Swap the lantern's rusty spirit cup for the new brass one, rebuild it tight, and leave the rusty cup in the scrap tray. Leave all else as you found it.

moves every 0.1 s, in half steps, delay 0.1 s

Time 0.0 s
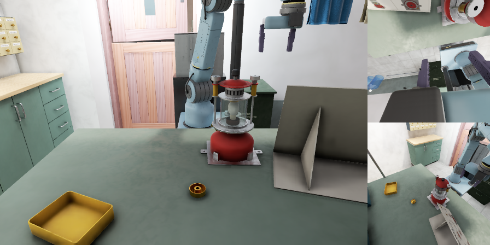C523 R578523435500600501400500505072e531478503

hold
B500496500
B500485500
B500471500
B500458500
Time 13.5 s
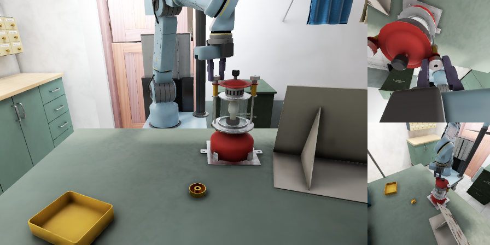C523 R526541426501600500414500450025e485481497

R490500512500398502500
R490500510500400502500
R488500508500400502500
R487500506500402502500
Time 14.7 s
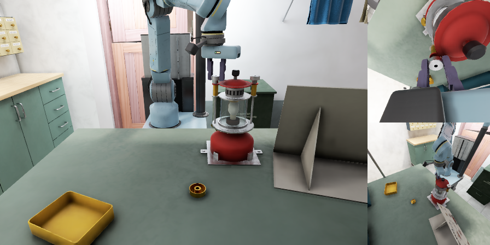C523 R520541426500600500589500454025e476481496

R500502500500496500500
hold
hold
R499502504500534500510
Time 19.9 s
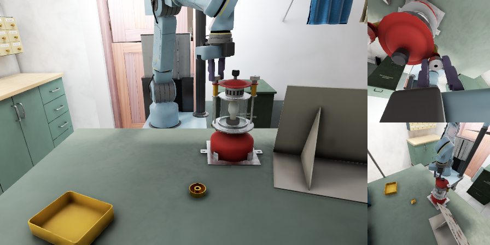C523 R525540426501600500425500434025e484481497

R488500510500400502500
R488500508500402502500
R487500506499402504500
R487500504497402504500
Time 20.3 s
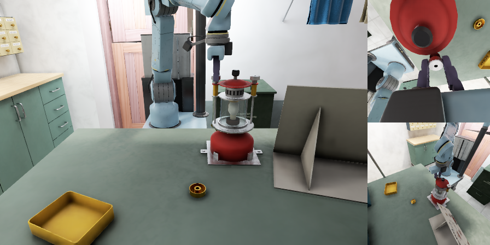C523 R523540428501600500491501400025e481480498

R488500500498402502500
R488500498500404502500
R489500496500404502500
R491500494500410502500
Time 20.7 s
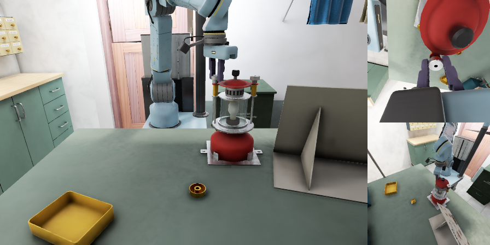C523 R521540427500600500560500420025e479480497

R493500495500420500500
R497500495500450500500
R498500498500480500500
hold
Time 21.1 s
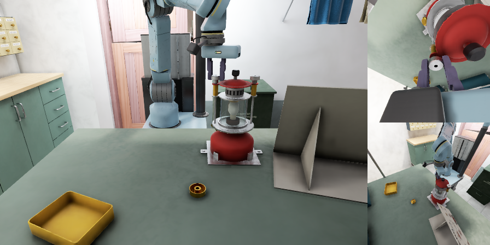C523 R520540426500600500591500458025e477481496

hold
R499500504500532500510
R501500508500566500509
R504500511500584500500
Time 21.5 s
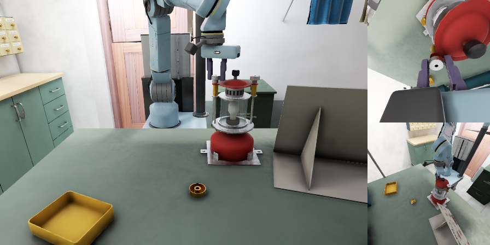C523 R520540427500600500582500443034e477481496

R508500512500592500500
R510500510500596498500
R513500506500598498500
R514500502500596500500
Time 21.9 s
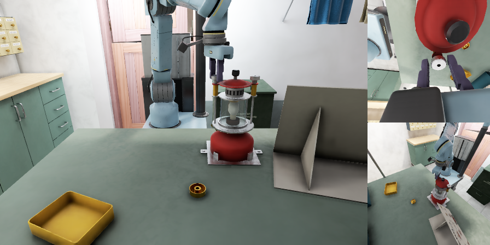C523 R522540429500600500526500404034e479480499

R514500499500598500500
R513500496500596500500
R513500494500598498500
R512500492500600498500
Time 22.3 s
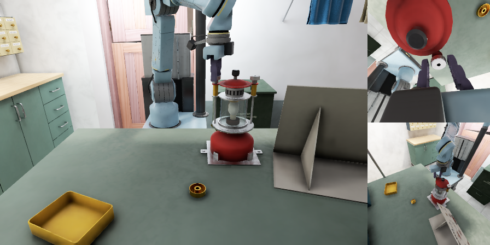C523 R525540428500600500455500411034e482480499

R510500490500602500500
R508500487502600500500
R506500487500600498500
R503500484500604498500
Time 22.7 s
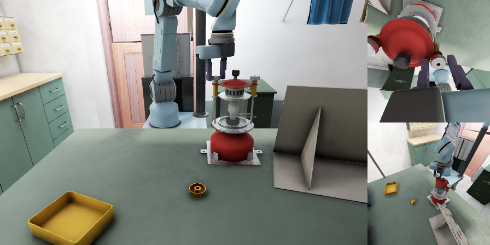C523 R527540426500600500405500468034e485481497

R500500486500606500500
R497500485500606500500
R494500487500604498500
R490500486500606498500
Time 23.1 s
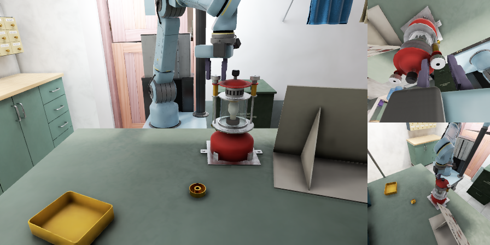C523 R527540423500600500411500546034e488482496

R488500488500606498500
R487500492500604498500
R485500495502606498500
R484500497502608498500
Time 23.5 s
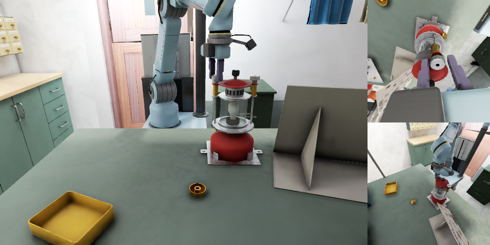C523 R524540421500600500471500596034e490482496

R484500501500606500500
R485500503500604500500
R488500508500604498500
R490500510500600498500
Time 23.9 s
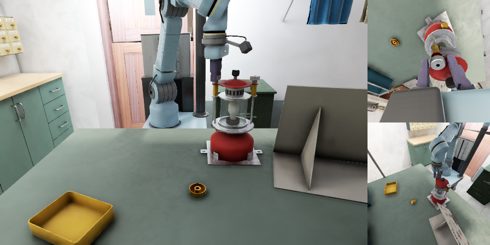C523 R521540421500600500550500586034e491482498

R494500511500588500500
R498500510500574500483
R501500504500520500500
R505500497500458500500
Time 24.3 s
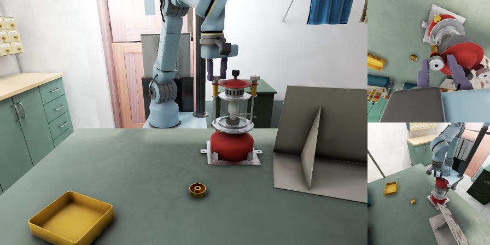C523 R520540423500600500590500544031e492481501

R507500493500420500500
R509500494500402500500
R511500494500396502500
R513500496500394502500
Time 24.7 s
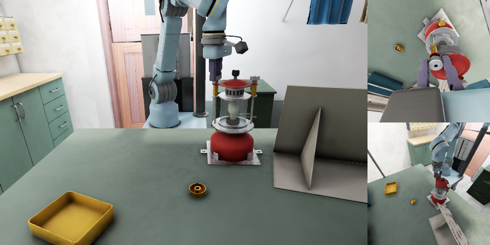C523 R521540422500600500548500588025e491481499

R513500498498396500500
R514500502498394500500
R513500504498394502500
R513500508500392502500
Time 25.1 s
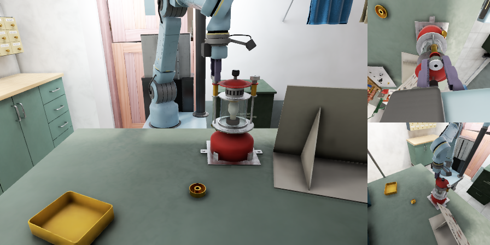C523 R523540421500600500471500596025e490482497

R512500510500392502500
R510500512500396500500
R508500514500396500500
R505500515500392500500
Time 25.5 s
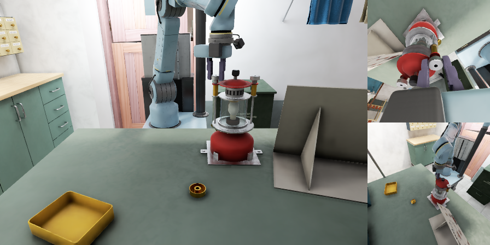C523 R526540423500600500410500544025e488482496

R503500517500394500500
R499500516500396502500
R497500516500398502500
R495500515500400502500
